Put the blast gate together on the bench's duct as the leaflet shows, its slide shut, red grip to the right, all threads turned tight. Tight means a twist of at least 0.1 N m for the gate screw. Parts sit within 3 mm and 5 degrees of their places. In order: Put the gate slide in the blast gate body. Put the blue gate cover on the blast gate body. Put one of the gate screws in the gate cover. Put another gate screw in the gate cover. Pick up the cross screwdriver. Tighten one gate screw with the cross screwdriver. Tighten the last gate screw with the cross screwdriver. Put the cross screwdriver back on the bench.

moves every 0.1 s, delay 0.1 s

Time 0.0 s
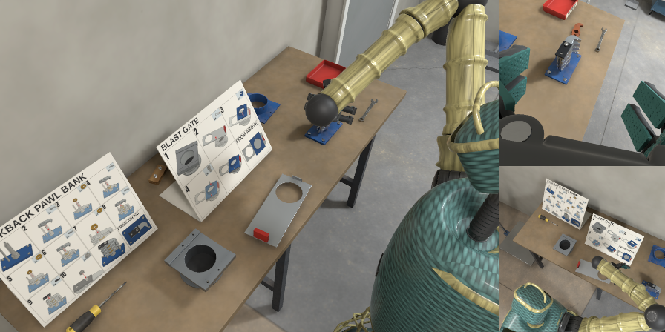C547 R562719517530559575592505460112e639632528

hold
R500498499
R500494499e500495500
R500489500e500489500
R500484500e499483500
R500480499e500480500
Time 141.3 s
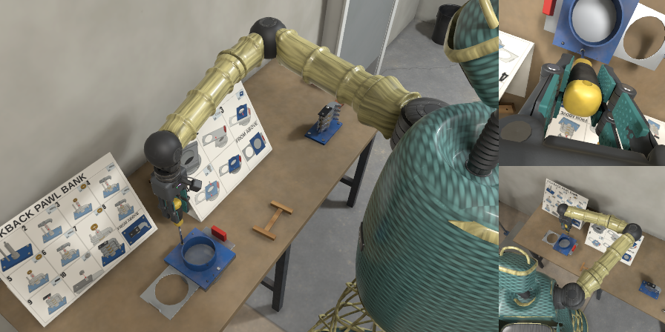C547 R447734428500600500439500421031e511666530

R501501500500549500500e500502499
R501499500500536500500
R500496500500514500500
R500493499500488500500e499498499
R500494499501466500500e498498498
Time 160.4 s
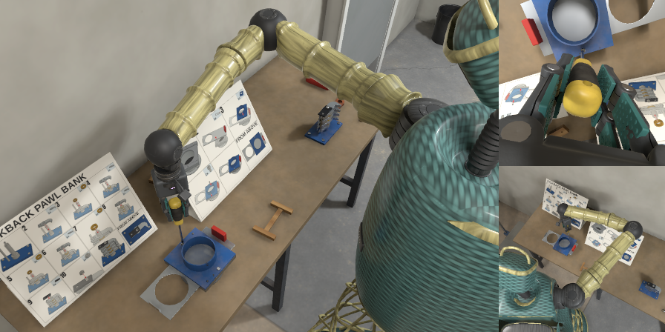C547 R448733428500600500410500457031e511659530

R499498499500450500500
R499498499500450500500
R500499499500450500500
R500499498500451500500
R500499498500451500500
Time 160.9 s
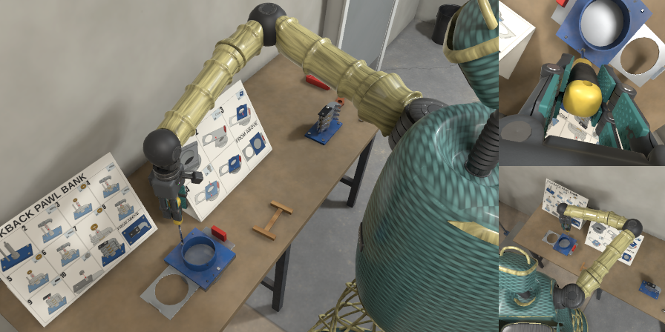C547 R447733428500600500483500401031e510654529

R499499499500450500500e502552506
R499499499500450500500
R500502501500443500500
R500501500500444500500
R501499498500449500500
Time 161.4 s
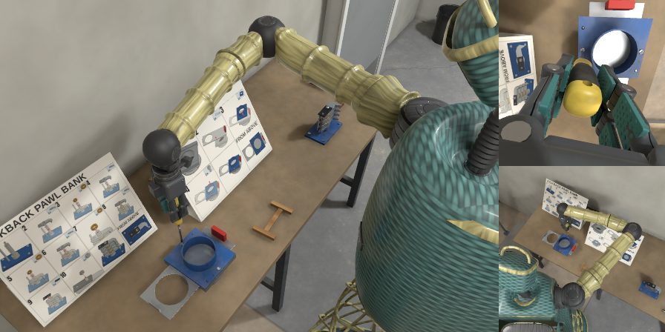C547 R447733428500600499571500430031e510664530

R501498497500451500500
R501499499500450500500
R501500500500450500500
R501499500500450500500
R501498499500450500500
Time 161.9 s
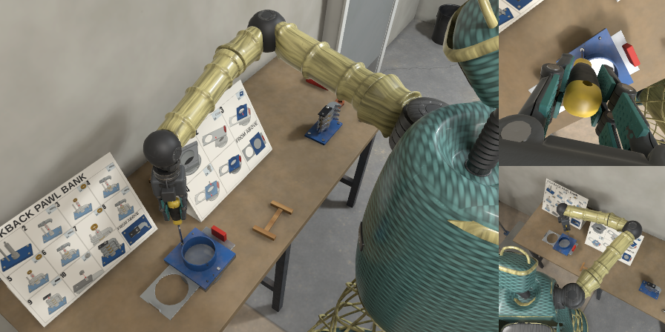C547 R447733427500600499598500518031e510659529

R502499499500450500500
R501499499500450500500
R500499500500450500500
R501500500500450500500
R501499500500450500500
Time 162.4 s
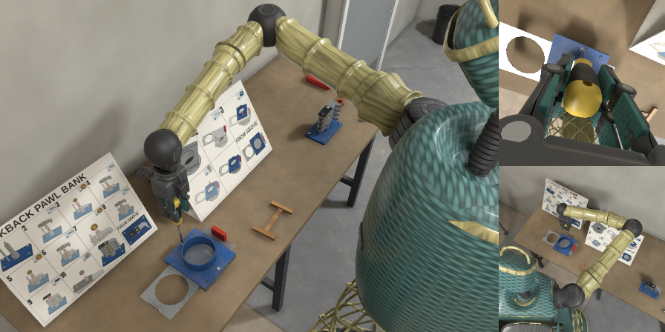C547 R448732427500600500542501591031e510655529

R501498500500450500500e503552506
R501499500500449500500
R500501503500455500500
R500499502500477500500
Re499509500
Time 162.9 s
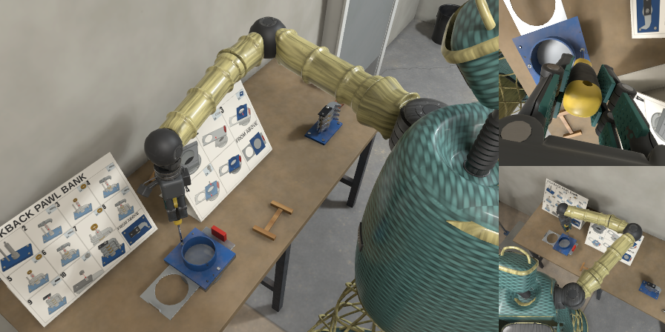C547 R448732428500600499461501592031e511665530

Re499509499
R500500499500500500500
hold
R500503500
R501508499
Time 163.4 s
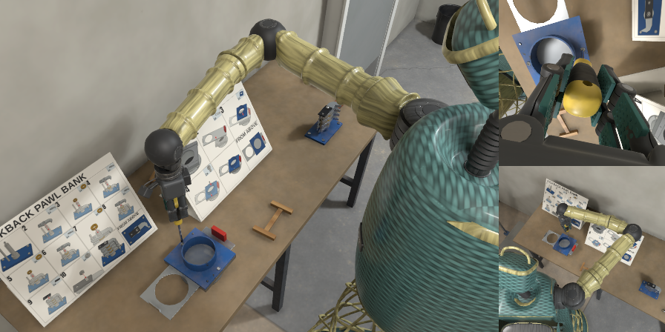C547 R448732427500600499460501592031e511667530

R501509498500511500500
R500505498500531500500
R500502499500544500500
R500502499500549500500
R500502499500551500500
